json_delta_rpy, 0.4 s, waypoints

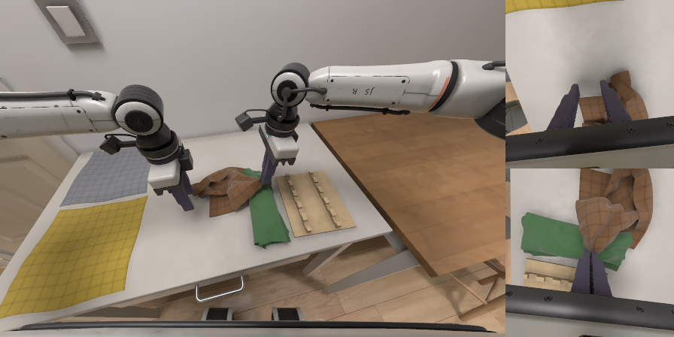R 451 -36 880, -3 12 -99, 97 23 0, 3. L 393 176 866, 0 0 -100, 97 23 0, 40. Base. Head 0 48. Camera 149 0 1260, 67 0 -74, 0 -100 0

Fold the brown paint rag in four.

{"right": {"position": {"x": 2.2, "y": -28.4, "z": 4.0}, "rotation": {"roll": 1.7, "pitch": 0.7, "yaw": 0.1}, "grip": 0.00}, "left": {"position": {"x": 7.6, "y": -33.0, "z": -8.5}, "rotation": {"roll": -0.2, "pitch": -0.1, "yaw": 0.0}}}
